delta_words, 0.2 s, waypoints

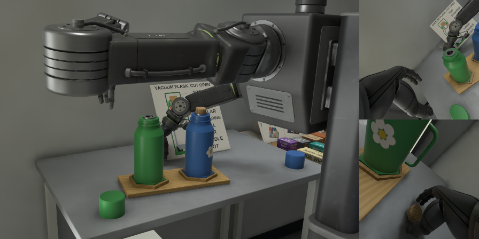R -71 466 1218, 0 100 0, -96 0 -28, 53, tips 12 6 105, 20 72 106, 5 72 106, -9 34 55, -18 33 50. L -178 199 903, 0 100 0, 41 0 -91, 59, tips 13 -4 105, 20 -75 106, 5 -75 106, -8 -34 55, -18 -33 50. Base. Camera 501, 1 26 97, 100 -3 0

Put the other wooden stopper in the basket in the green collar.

R down 2 tipaway 0 close 32t500516500i500481500m500481500r500500500l500500500 L up 1 open 1t500500500i500500500m500500500r500500500l500500499 B500500500
